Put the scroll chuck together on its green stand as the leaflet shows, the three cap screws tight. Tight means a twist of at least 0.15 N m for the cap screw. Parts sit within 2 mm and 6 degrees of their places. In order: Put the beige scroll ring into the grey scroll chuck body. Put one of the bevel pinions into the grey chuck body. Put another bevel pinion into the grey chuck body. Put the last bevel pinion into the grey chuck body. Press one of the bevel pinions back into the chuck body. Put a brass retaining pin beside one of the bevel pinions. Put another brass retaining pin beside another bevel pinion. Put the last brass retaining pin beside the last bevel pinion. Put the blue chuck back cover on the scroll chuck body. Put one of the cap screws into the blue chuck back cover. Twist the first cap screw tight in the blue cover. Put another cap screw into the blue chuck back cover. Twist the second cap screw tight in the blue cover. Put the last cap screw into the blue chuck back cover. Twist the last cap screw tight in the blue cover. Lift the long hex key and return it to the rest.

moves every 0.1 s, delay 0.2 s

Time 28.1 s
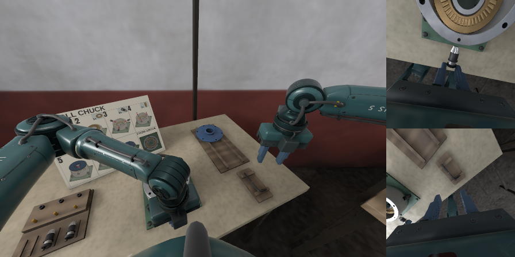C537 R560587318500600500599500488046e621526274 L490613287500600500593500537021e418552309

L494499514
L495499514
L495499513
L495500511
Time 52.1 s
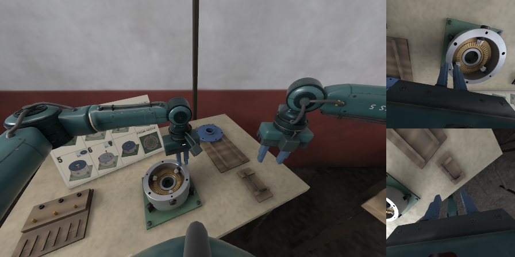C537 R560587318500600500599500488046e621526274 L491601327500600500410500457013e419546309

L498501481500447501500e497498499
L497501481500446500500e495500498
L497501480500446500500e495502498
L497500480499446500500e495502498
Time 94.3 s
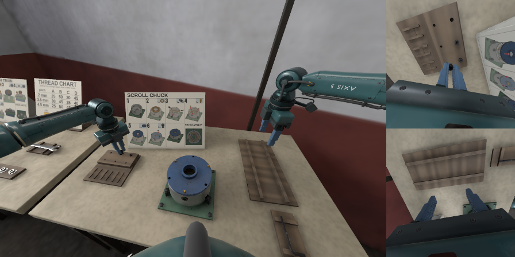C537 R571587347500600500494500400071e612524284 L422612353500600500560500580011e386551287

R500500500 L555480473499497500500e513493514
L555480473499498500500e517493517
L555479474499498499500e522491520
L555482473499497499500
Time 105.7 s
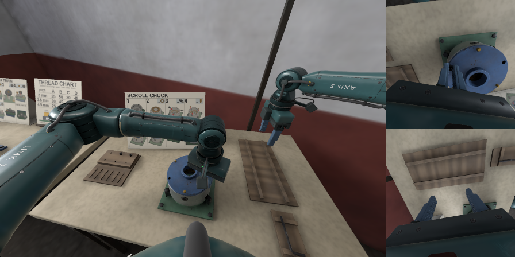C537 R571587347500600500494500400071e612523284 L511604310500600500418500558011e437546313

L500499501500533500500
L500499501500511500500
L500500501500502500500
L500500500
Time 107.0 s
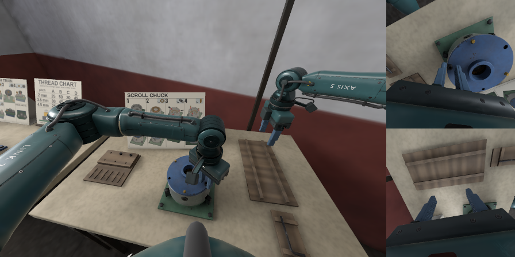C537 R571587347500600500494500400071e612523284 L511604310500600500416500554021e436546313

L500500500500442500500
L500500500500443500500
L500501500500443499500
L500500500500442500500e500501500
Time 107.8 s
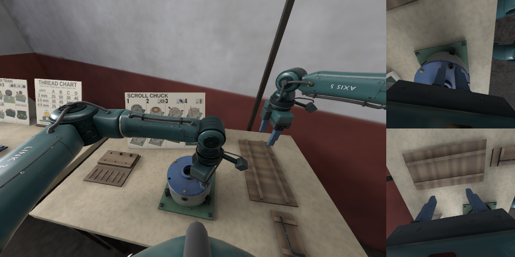C537 R571588347500600500494500400071e612523284 L511605310500600501453501412021e436547313

L500500500500442499500e499500500
L500500500500442499500
L500500500499443500500
L500500500499443500500e501501500
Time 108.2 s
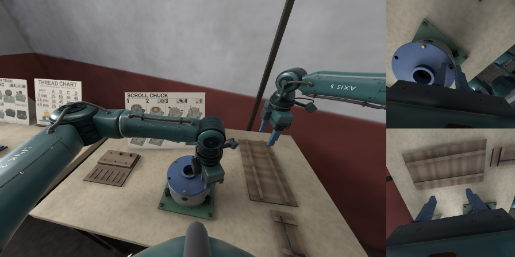C537 R571587347500600500494500400071e612523284 L511604310500600501537501407021e436546313

L500500500500442500500
L500500500500442500500
L500500499500443499500e499499500
L500500500500443499500
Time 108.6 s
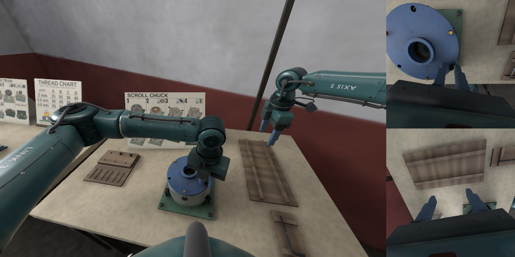C537 R571587347500600500494500400071e612523284 L511605310500600500598500480021e436548313

L500500500500442500500
L500500500500442500500
L500500500500443500500
L500500500500447500479e500500500
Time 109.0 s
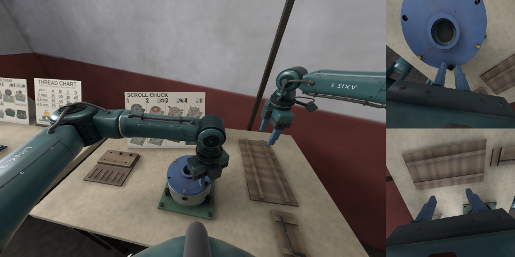C537 R571587347500600500494500400071e612523284 L511604310500600501585500553021e436547313

L500500500500466499500
hold
hold
hold
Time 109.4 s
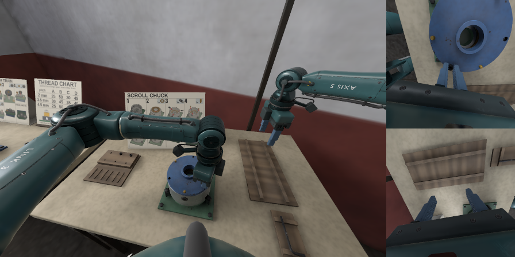C537 R571587347500600500494500400071e612523284 L511605310501600501537499593012e436548313

hold
L500500500500524501500
L500500500500548501500
L500500500500557500500
L500500500500558500500e501498500
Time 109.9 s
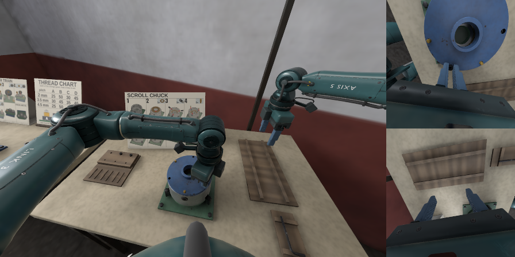C537 R571587347500600500494500400071e612523284 L511604310500600501568500574011e436548313

L500500499500558500500
L499500499500557500500
L499500499500557501500e501496500
L499500499500558501500
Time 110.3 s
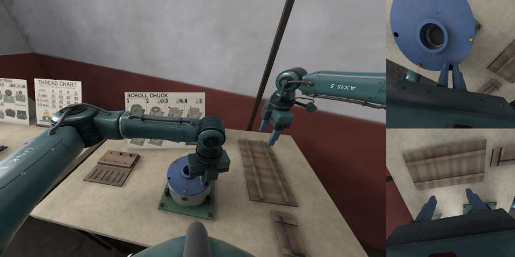C537 R571588347500600500494500400071e612523284 L511605310501600501600499496011e436548313

L498500499500558501500
L498500499500558501500
L498500499500558501500
L498500500500557501500e500495501
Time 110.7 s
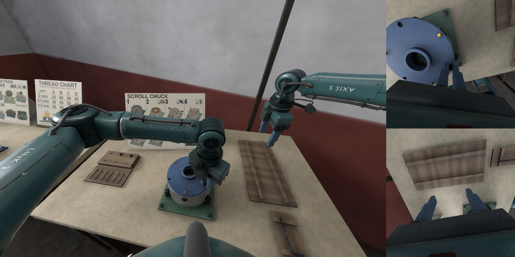C537 R571589347500600500494500400071e612523284 L512606310501600500560500420011e436548313

L497500500501557501500
L497500500501558501500
L497500501500557501500
L497500501500557501500e500496500
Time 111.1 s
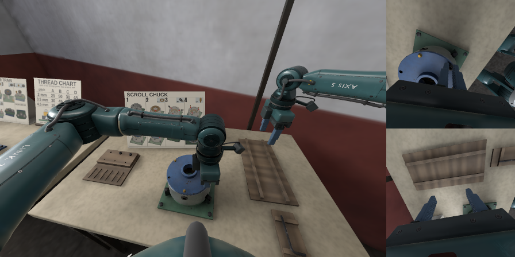C537 R571586347500600500494500400071e612523284 L511603310501600500488501401011e436545313

L498500501501558501500
L498500501501558501500
L498500502501558501500
L498500502501557500500
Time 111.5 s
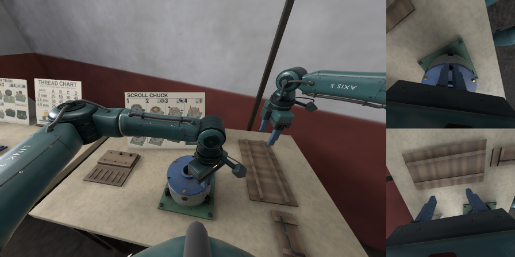C537 R571587347500600500494500400071e612523284 L512604310501600500410500456011e437546313

L498500502501557500500e499497500
L499500502501557500500
L499500502501557500500
L499500502501558500500
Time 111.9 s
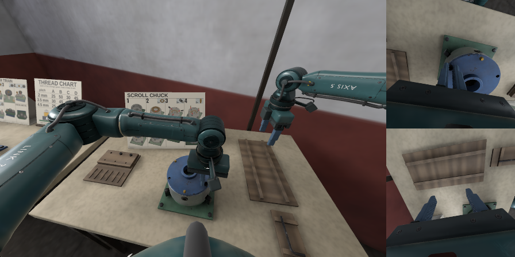C537 R571587347500600500494500400071e612523284 L511605310500600500405501530011e436546313

L499499502501558500500e500497501
L500499502501553500510
L500499501501533500500
L500500500500512500500
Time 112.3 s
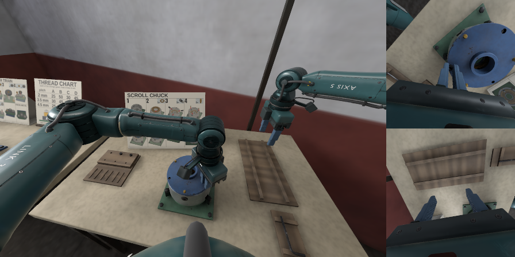C537 R571587347500600500494500400071e612523284 L511605310500600500461500592012e436545313

L500500500500502500500
hold
hold
L500501500500475500500
L500501500500451500500e500499501
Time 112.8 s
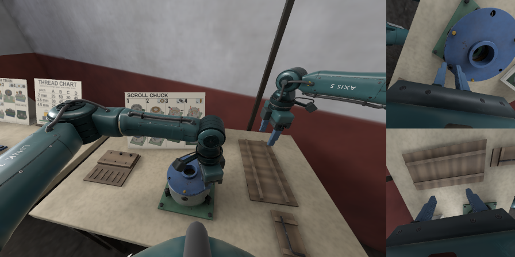C537 R571587347500600500494500400071e612523284 L511604310500600500480500598021e436545313

L500500500500443500500
L500500500500443500500
L500501500500442500500
L500500500500442500500e500498501
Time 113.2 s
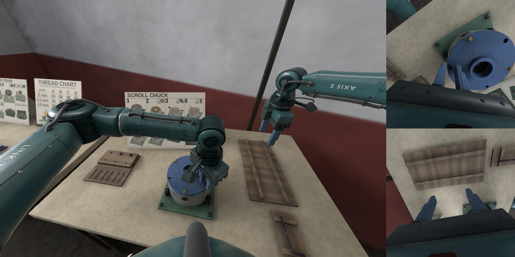C537 R571587347500600500494500400071e612523284 L511605310500600500429500571021e436545313

L500500500500442500500
L500500500500443500500
L500500500500442499500
L500500500500442499500
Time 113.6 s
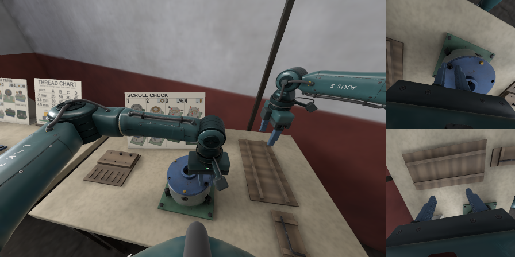C537 R571587347500600500494500400071e612523284 L511605310500600501402500480021e437546313

L500500500499442500500e500500500
L500500500499443500500
L500500500500443500500
L500501500500442500500e501501500
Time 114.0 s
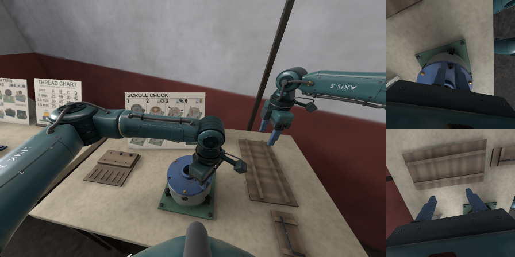C537 R571587347500600500494500400071e612523284 L511605310500600500444500417021e436547313

L500500500500442500500
L500500500500443500500
L500500500500443500500e501501500
L500500500500442500500
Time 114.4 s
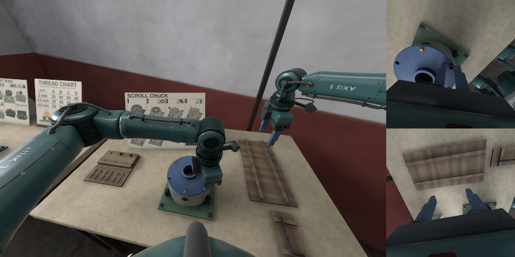C537 R571588347500600500494500400071e612523284 L511605310500600501537501407021e436548313

L500500500500442499500e499499500
L500500500500442499500
L500500500499443500500
L500500500499443500500
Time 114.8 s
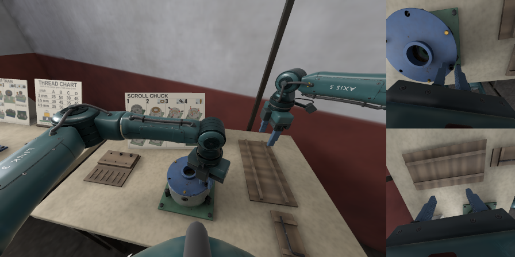C537 R571588347500600500494500400071e612523284 L511605310500600501591500460021e436548313

L500500500500442500500e500501500
L500500500500442500500
L500500499500442499500
L500500500500446500479e499500500
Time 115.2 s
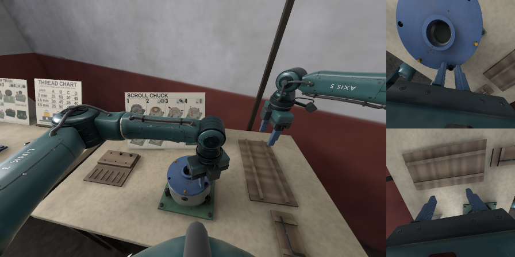C537 R571587347500600500494500400071e612523284 L511605310500600500584500554021e436549313

L500500500500467500500
L500500500500489500500
L500500500
L500500500500500500500
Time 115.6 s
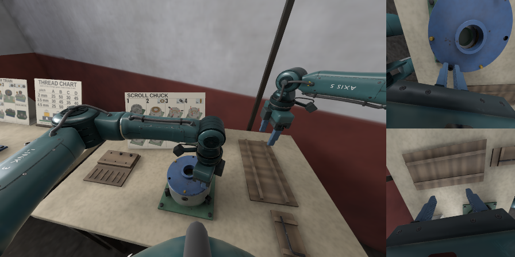C537 R571587347500600500494500400071e612523284 L511605310500600500537500593012e436549313

hold
hold
L500500500500524500500
L500500500500549500500
L500500500500557500500
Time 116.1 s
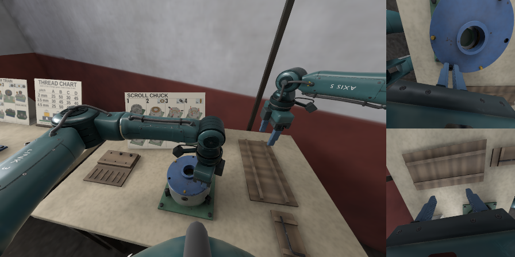C537 R571587347500600500494500400071e612523284 L511605310500600500550500587011e436549313

L500500500500557500500e500497500
L500500499501558500500
L499500499501558500500
L499500499500558501500
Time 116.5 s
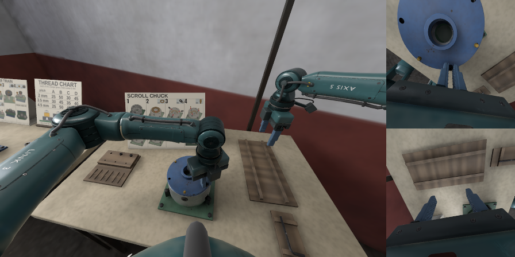C537 R571588347500600500494500400071e612523284 L511606310500600501598499518011e436549313

L499500499500558501500
L498500499500558501500e500495501
L498500499500557501500
L498500499500558501500
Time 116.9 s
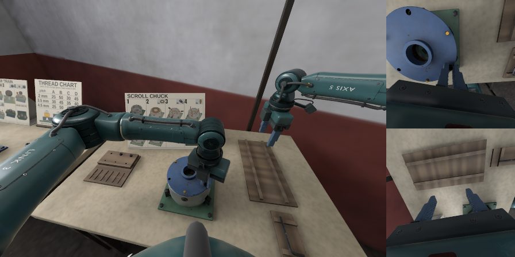C537 R571587347500600500494500400071e612523284 L512604310501600501577500436011e436547313

L498500500500558501500e500496500
L497500500500557501500
L497500500501557501500
L497499501501558501500
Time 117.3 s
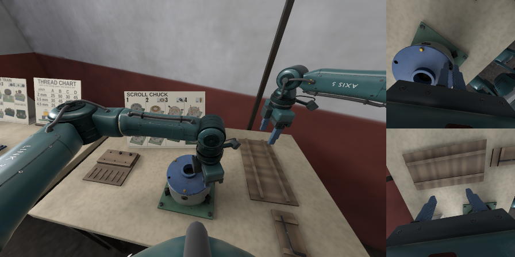C537 R571586347500600500494500400071e612523284 L512604310501600500510500401011e436546313

L497499501501557501500
L497499501501557501500e501495500
L498499501501557501500
L498499502501558501500
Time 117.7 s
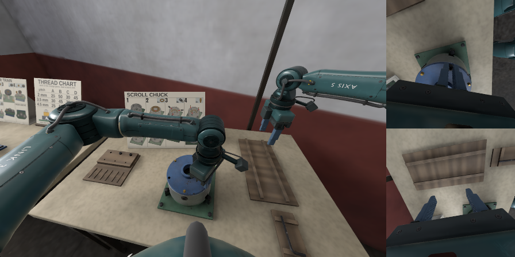C537 R571587347500600500494500400071e612523284 L512604310501600500430501428011e436546313

L498499502501558501500
L498499502501558501500e500495501
L499499502501557500500
L499499502501557500500
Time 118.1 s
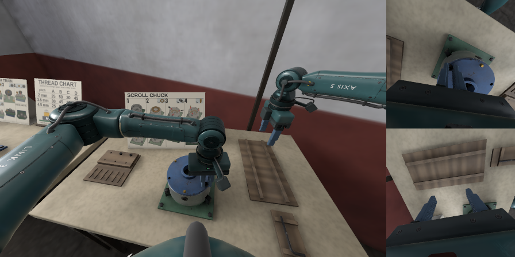C537 R571587347500600500494500400071e612523284 L511605310500600500402500519011e437546313

L499499502501557500500
L499499502501558500500
L500499502501554500510e500496501
L500499501501533500500
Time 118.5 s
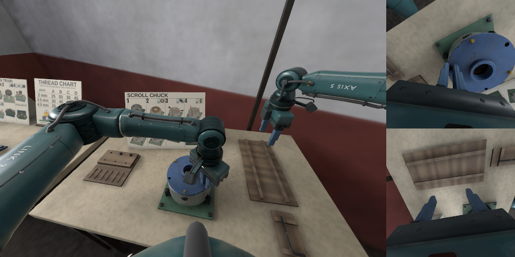C537 R571587347500600500494500400071e612523284 L511605310500600500452500587011e436546313

L500500500500511500500
hold
L500500500500500500500
hold
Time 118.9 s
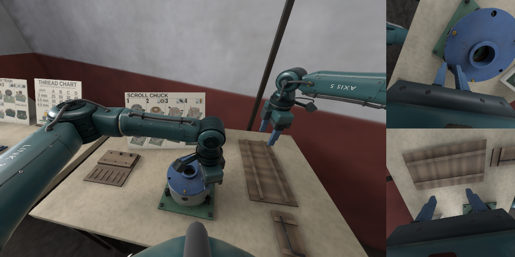C537 R571587347500600500494500400071e612523284 L511605310500600500479500598021e436545313

hold
L500500500500475500500
L500500500500450500500
L500500500500442500500
L500501500500442500500e500498501
L500501500500442499500
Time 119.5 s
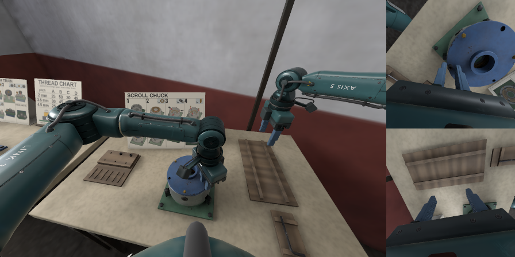C537 R571587347500600500494500400071e612523284 L511605310500600501436500577021e437546313

L500500500500442499500
L500500500499442500500
L500500500499441500500e502501500
L500500500500441500500
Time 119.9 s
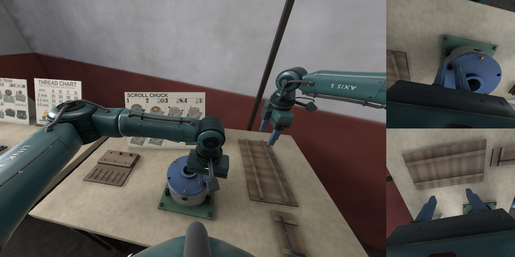C537 R571587347500600500494500400071e612523284 L511605310500600501400500500021e436546313

L500500500500442500500
L500500500500442500500e501501500
L500500500500441500500
L500500500500442500500e501500500
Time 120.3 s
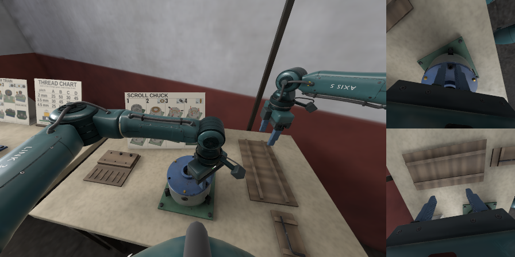C537 R571587347500600500494500400071e612523284 L511605310500600500429500430021e436547313

L500500500500442500500
L500500500500441500500
L500500500500441499500e498500500
L500500500500442499500
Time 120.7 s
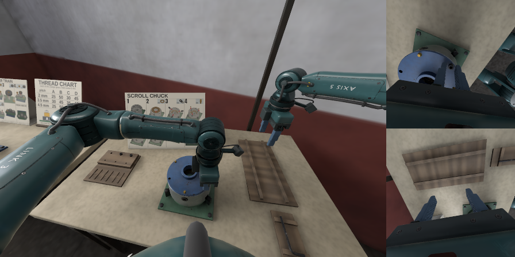C537 R571588347500600500494500400071e612523284 L511606310500600501509501400021e436548313

L500500500499442500500
L500500500499441500500
L500500500500445500479e501500500
L500500500500467500500
